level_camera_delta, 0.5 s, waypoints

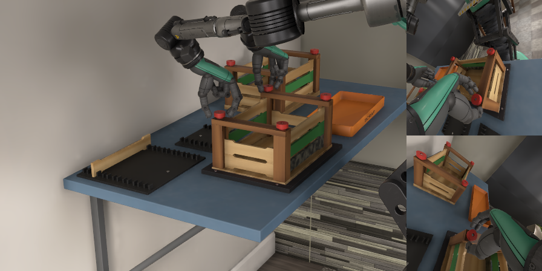R 157 510 1751, 1 100 0, 73 0 69, 36, tips 15 21 124, 24 72 125, 6 73 126, -10 41 66, -21 39 60. L 24 511 1540, 0 100 1, -98 0 -19, 36, tips 14 -21 124, 24 -72 125, 7 -73 125, -10 -41 66, -21 -39 60. Base. Camera 667, -1 35 94, 100 3 0

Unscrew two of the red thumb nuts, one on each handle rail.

R501501501500497500471t501513498i500490500m500489498r500500498l500500500 L500500500500498500485t501488499i500508500m500508500r500500498l500500499 B500500500
